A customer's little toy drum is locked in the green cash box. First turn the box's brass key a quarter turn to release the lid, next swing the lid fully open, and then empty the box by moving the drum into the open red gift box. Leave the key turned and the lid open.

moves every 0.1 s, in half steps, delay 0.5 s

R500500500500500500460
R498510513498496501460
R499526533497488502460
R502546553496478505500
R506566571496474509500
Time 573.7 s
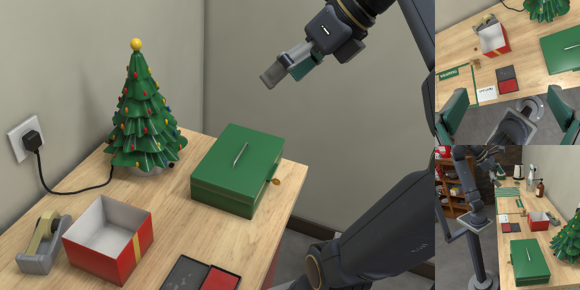C538 R527579389442581511556531577096e558557313

R514580581498474515500
R522588578499476522460
R530592573502480527460
R536596567506484529460
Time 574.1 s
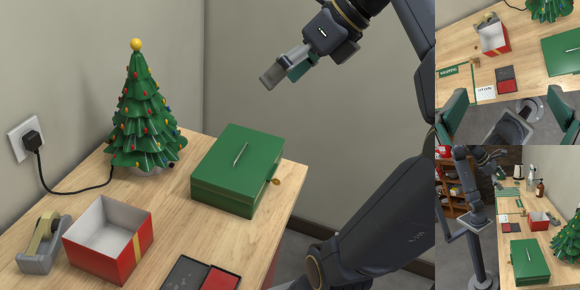C538 R527582394440580505551533580096e558556317

R541600559511488533460
R546602552514494534466
R548602544516500535500
R548606536521504534500
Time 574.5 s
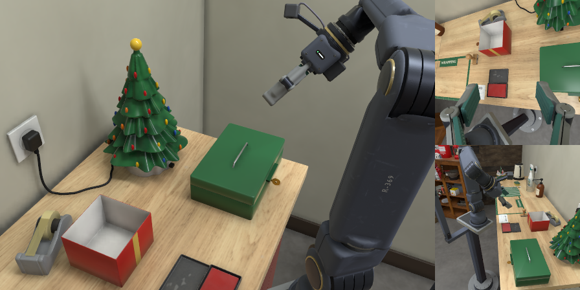C538 R532603413428569490526540588064e552552348

R547608530524510535500
R547610523527516533500e575576585
R546612514529522529500e597578560
R544614506531528528500e610586543
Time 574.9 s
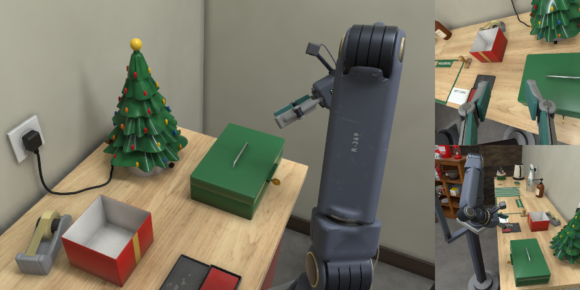C538 R542625425413548491511537592038e554561377

R539610499531532523500
R534606494529536517500
R525592492526534512500
R518568491520528506500
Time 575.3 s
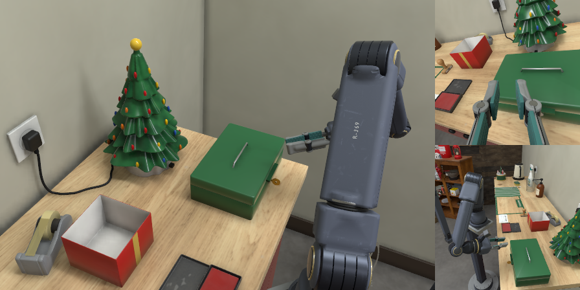C538 R552650430403524509514522597022e570578396

R509540492511516503500
R502516496504506500500
hold
hold
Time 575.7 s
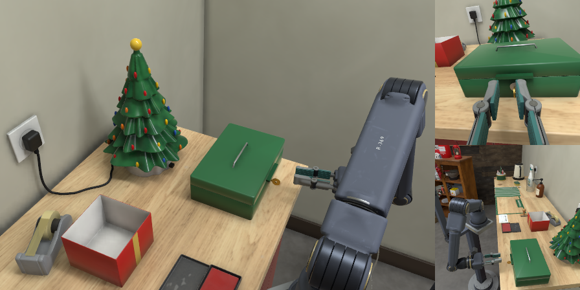C538 R559671429406505534534506594022e587594402

R497500502497500499492
R483504510
R467508518500498500500
R455508523
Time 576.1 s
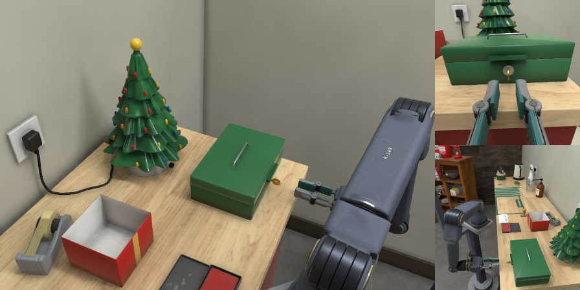C538 R561678428410500544544500590022e594606403

R452508525
R459504518
R472502512500500500486
R486500508
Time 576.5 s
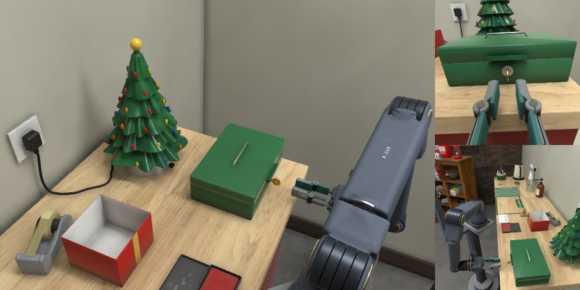C538 R558679430410500544544500590020e593605403

R495500503
hold
hold
R498500501520500490500
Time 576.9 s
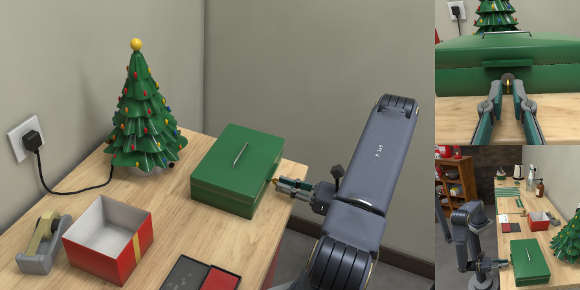C538 R548680434410500543543500590010e588606407

R498500501546500479500
R498500501567500468500
R497500499584500461500e500500500
R499500498591500457500
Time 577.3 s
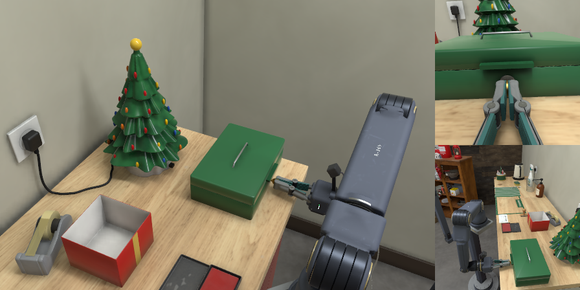C538 R548680435410500543543500590002e588606407

R499500498592500455500
R499500498592498455500
R499500498589498458500
R499500498574500464500
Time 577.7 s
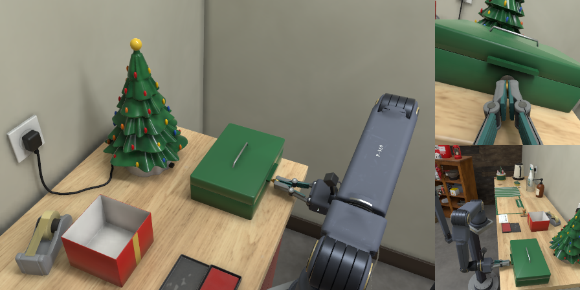C538 R548680435410500543539459582002e589606406

R499502498558500472510
R499502498535500484508
R499502498515500493500
R499502498505500497500
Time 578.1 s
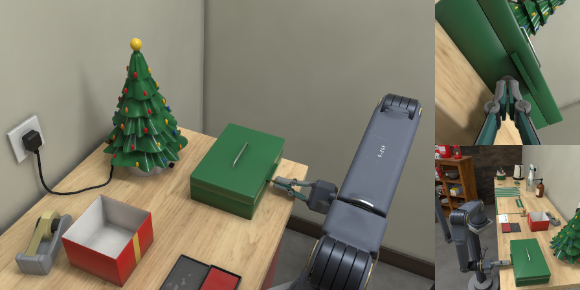C538 R548680435410500543516407533002e590606406

hold
hold
hold
hold
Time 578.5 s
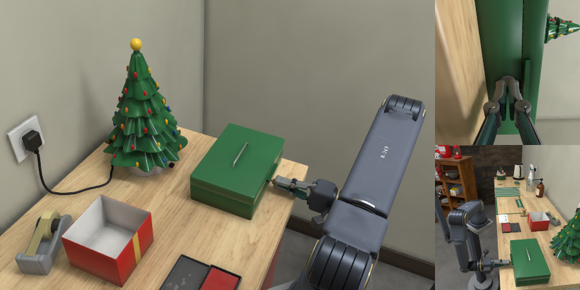C538 R548680435410500543500400498005e591606405

R518500491497500502503
R536498483492500502500
R536490483493500500500
R525482487497500495500
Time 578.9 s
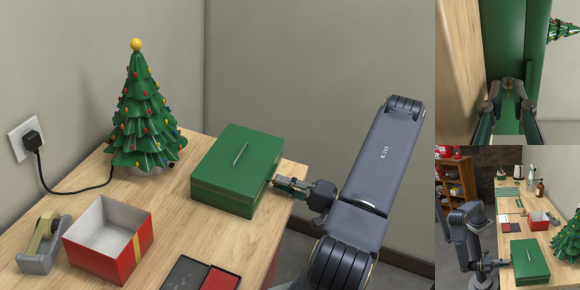C538 R548680435410500543499400497014e591606405

R509474495498498492500e483462492
R495470503497498490500
R478478511496500493500
R467488515497500495500
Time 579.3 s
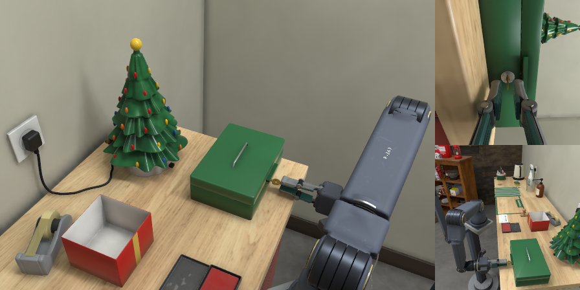C538 R553680432410501544499400500017e593606404

R462494518499500498500
R462498518500500500483
R476500510
R490500503
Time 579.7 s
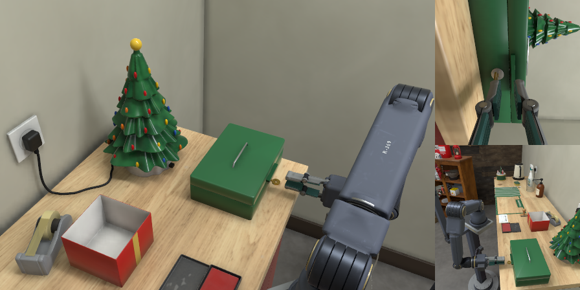C538 R553674432410507543493400503017e590598401

hold
hold
hold
hold
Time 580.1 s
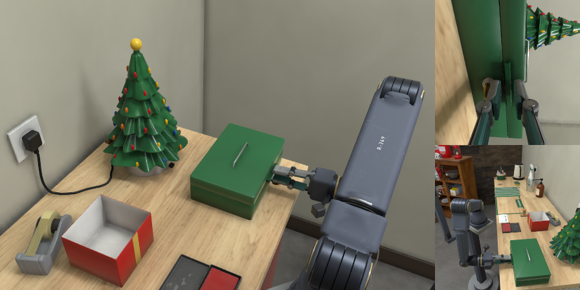C538 R545673436410509543492400504017e585594402

hold
hold
R500486500496500493500
R498470501493500485500
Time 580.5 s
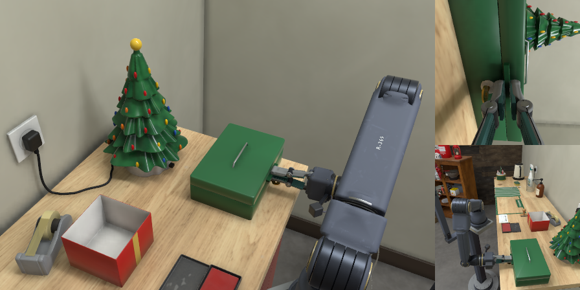C538 R545673436410509543492400504006e585594403

R495454503490500480500
R491442505488500477500
R484434508488500472500
R478432511487500471500
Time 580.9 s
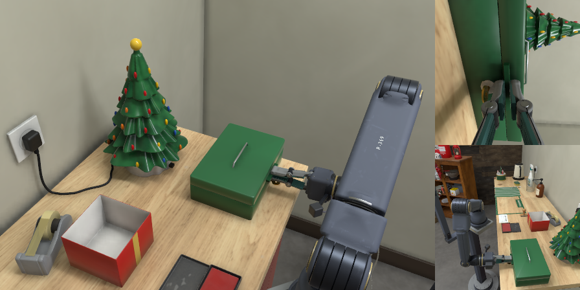C538 R545673436410509543492400504006e585594403

R473432514487500471500
R467436515487500471500
R464440517487500471500
R459442521487500471500
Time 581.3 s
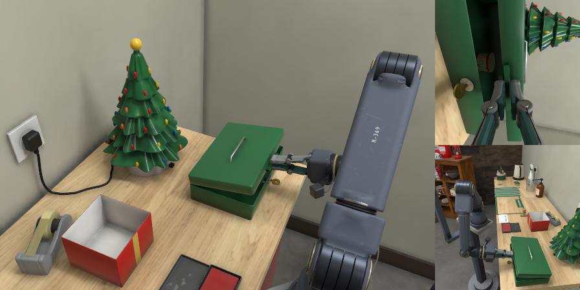C538 R543662437413528541475404512006e576579395

R452446522487500471500
R449450524487500471500
R446456526487500471500
R442464528485498472510
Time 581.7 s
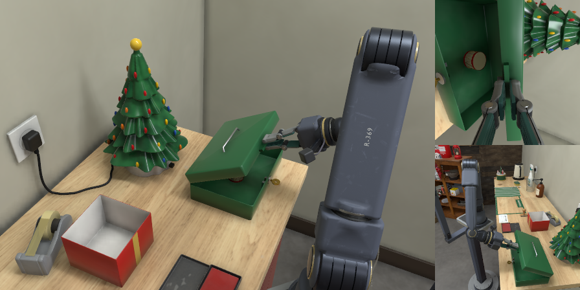C538 R537648439423553536453415523006e561562378

R439470530485498472506
R439476530487500471500
R435482532487500471500
R435488532487500471500
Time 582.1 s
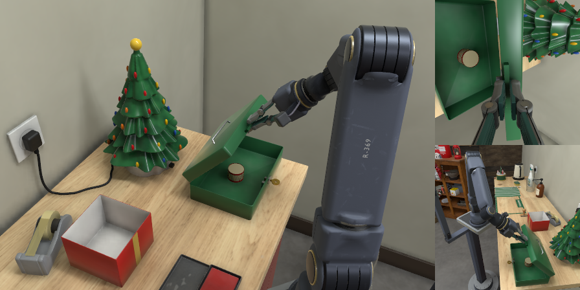C538 R526635445441576528432435533006e550556364

R434494531486500473500
R434500531486500473500
R441504529488500477500
R447506525491500482500
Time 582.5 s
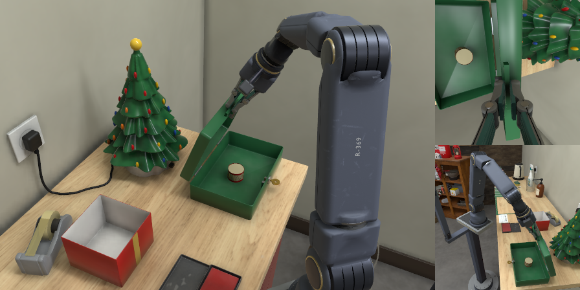C538 R514629451459589520420454538006e545557367

R460508519494500487500
R473508514498500492500
R488504507
R497502502500500500500
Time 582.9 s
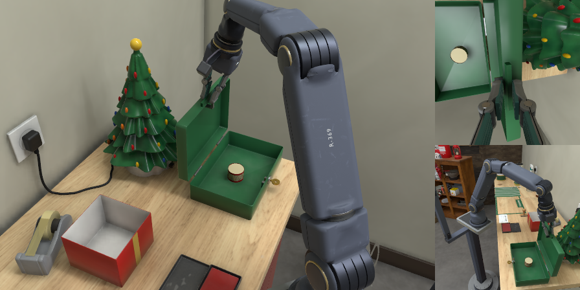C538 R499628458479597510412477542012e534564379

hold
hold
R505478497498504501500
R512460493498510504500
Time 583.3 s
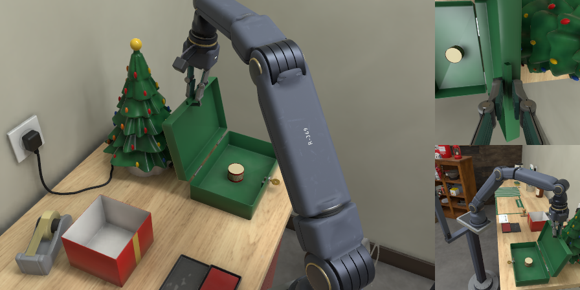C538 R492629461488599506411486543012e525572387

R527468486498528508500
R539490479495546515540
R545514475494556518540
R550532470494560518540
R550548467493562519540
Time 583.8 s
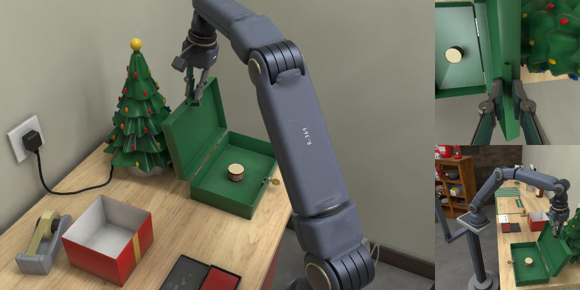C538 R492626461487599506412486545012e526572387

R552556466493562519540
R549562465493560519537
R547566466493560519500
R544568469493560519500
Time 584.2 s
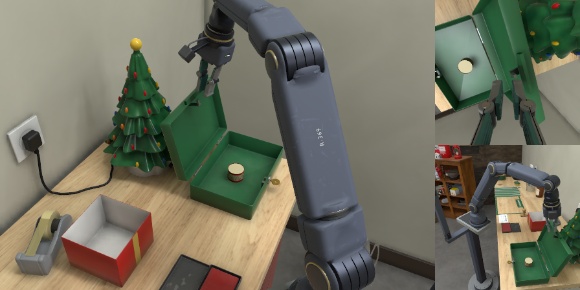C538 R500625457480598508430480569012e531565381

R542570472493560519500
R535568476492562517500
R531564481493562516500
R524560485494560518500
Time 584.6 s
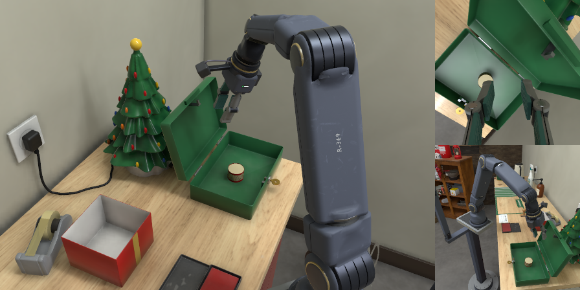C538 R510637450471595515473477594040e537559371

R518558491493560519500
R511550498492556517500
R505542501493552516500
R502532503496544512500e492508517
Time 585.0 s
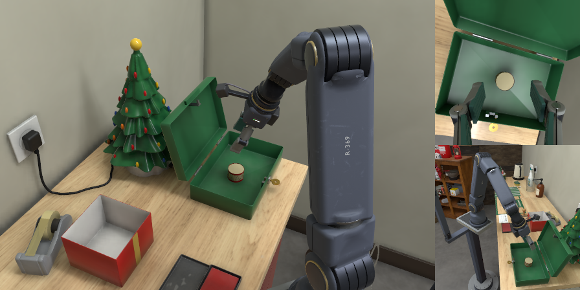C538 R519652444466591524522482596060e540558368

R498520504498532508500
R498510504499516505500
hold
R498498501500500500500
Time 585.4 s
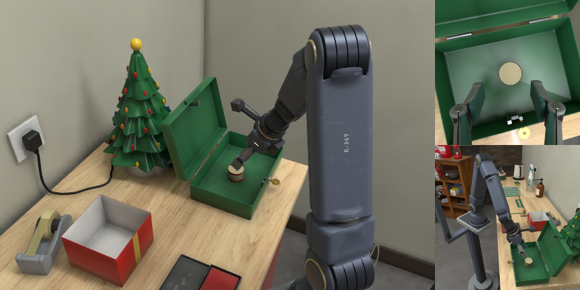C538 R524665442468588536567495574060e541559373

hold
R500500500
hold
hold
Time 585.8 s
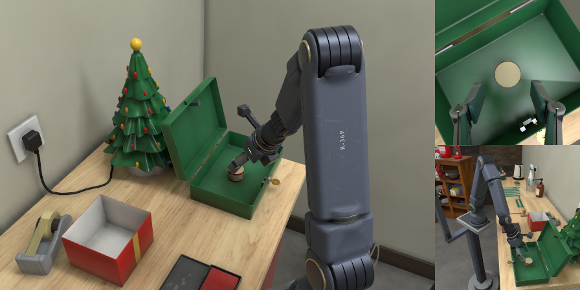C538 R524670443471587540581500559060e540560375

R495514508
R489528513
R487536517
R486538520
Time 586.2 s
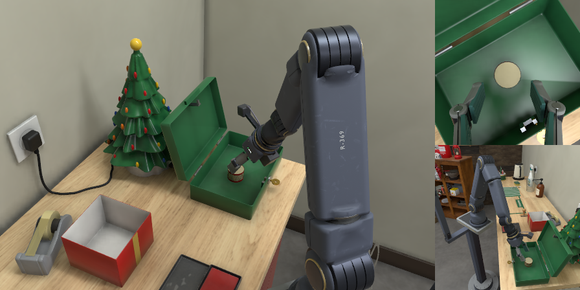C538 R524669443471587540581500559060e540560374

R489532516
R493522511
R496512505
hold
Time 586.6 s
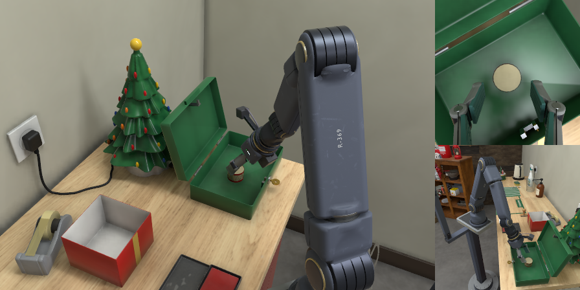C538 R522673445471587540581500559060e539563380

hold
R500498500500500500480
R500500500
hold
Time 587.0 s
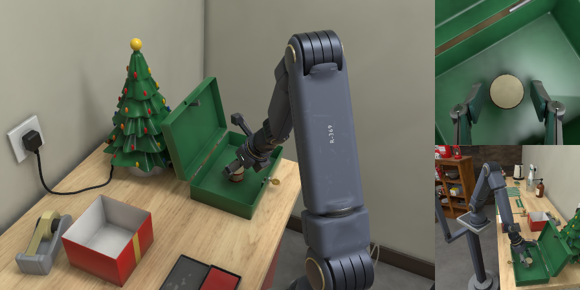C538 R520680448471587540581500559060e537567385

R498502501
hold
hold
hold
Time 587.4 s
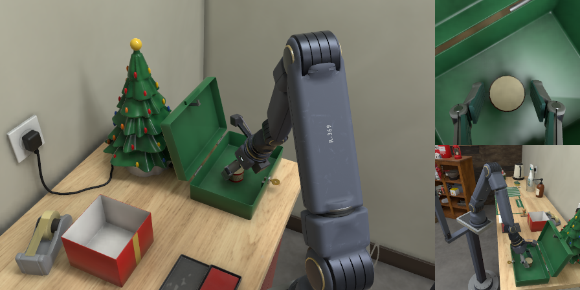C538 R520680448471587540581500559060e537567385

hold
hold
hold
R495478496499490498497
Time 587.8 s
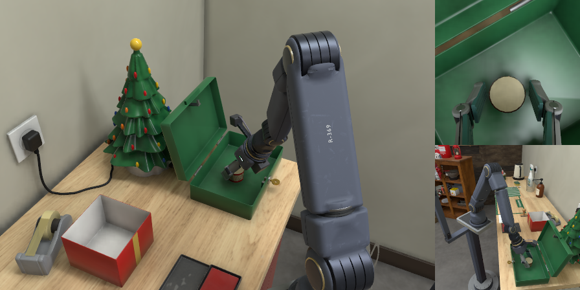C538 R520680448471587540581500559053e537567386

R487454489498480497500
R465438470497472495500
R444434450496468493500
R429442433496470493500
R418452423495472496500
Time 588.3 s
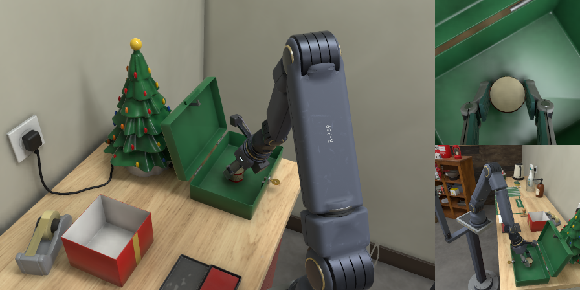C538 R520680448471587540581500559043e537567386

R412460420495476496500
R409466420497478495500
R404472420498480497500
R404476420496482498500
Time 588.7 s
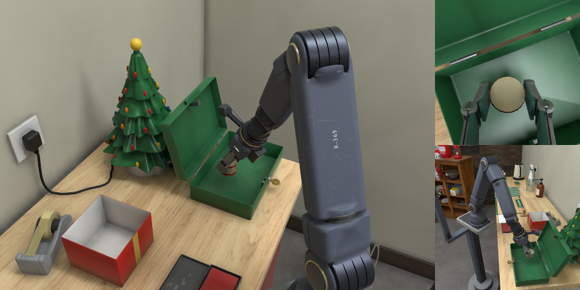C538 R512668441467589532568499573042e536561374

R404480423496482498500
R402484424496482498500
R399486426496484498500
R398490429496484498500
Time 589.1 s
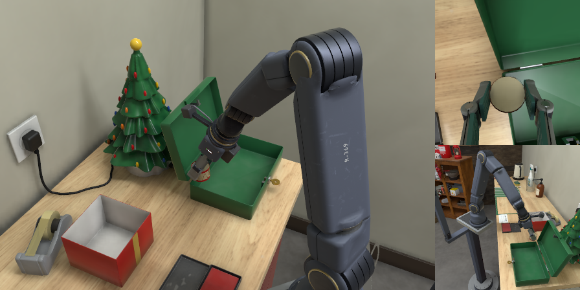C538 R493658424465591524553498585042e534556360

R397492434497484499500
R400496439497484499500
R417498452497486499500e457518503
R439500469499490498500e470514509
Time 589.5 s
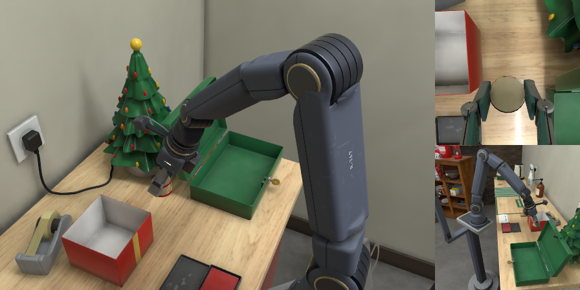C538 R472654407465592517540498592042e531555353

R467500488
hold
R500500500
hold
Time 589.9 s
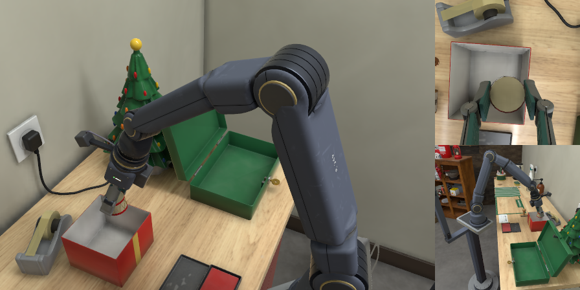C538 R449652392465593511529499596042e521558350

R500502500
R501516502
R501536502
R501552502
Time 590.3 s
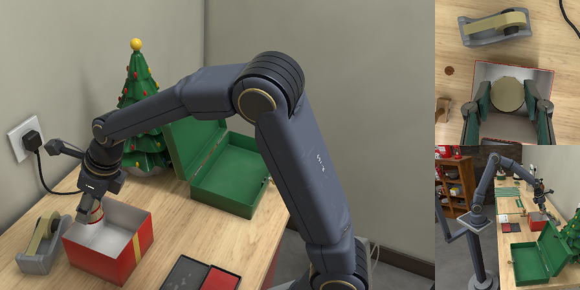C538 R441652388466594509525500597042e516561351

R503564501
R503572501
R502574499
R503562501
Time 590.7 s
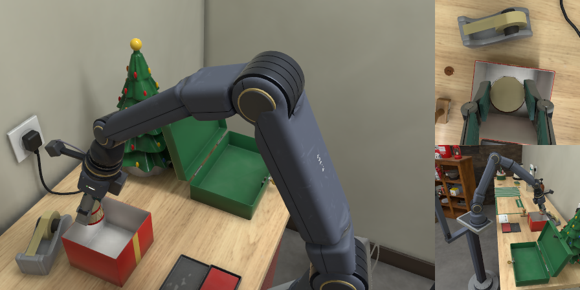C538 R441655388466593509525500597042e515561352

R503550501
R504534500
R508518498500500500512
R506508499
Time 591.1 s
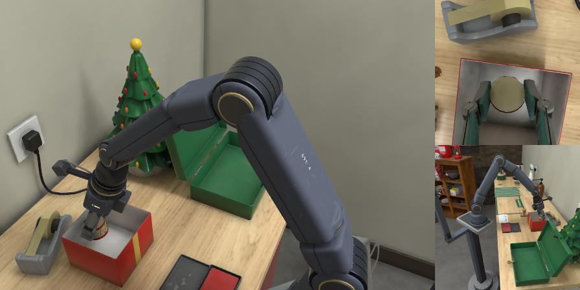C538 R441667388466594509525500597042e510565355

R502504499
hold
hold
hold
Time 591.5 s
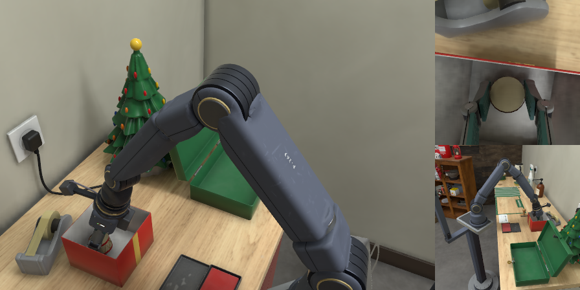C538 R442679388466593509525500597042e505569359

R500500500
hold
hold
hold
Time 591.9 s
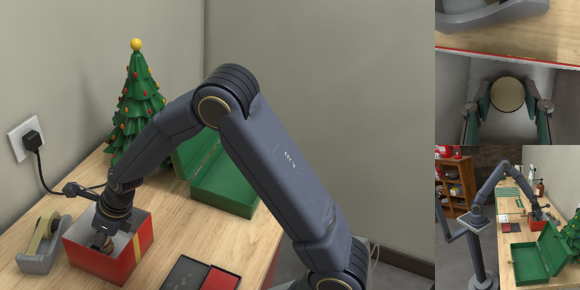C538 R443680388466593509525500597047e504569360

R500480500
R502456499
R506434499
R512422497
R518416496
